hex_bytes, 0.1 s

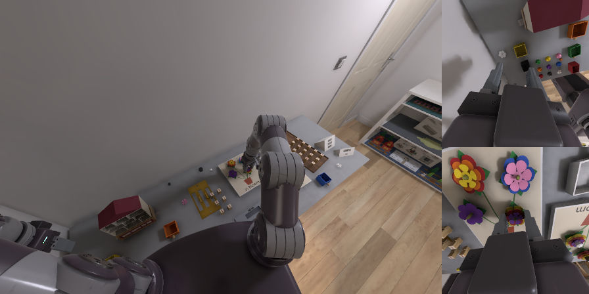R 164 809 518, 0 100 0, 86 0 51, 38. L -501 574 79, 0 100 0, 100 0 2, 53. Base. Head -17 50. Camera 866, 0 76 64, 100 0 0

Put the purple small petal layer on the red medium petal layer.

8018008058037F97F88898008008008008008006F9800800800800800
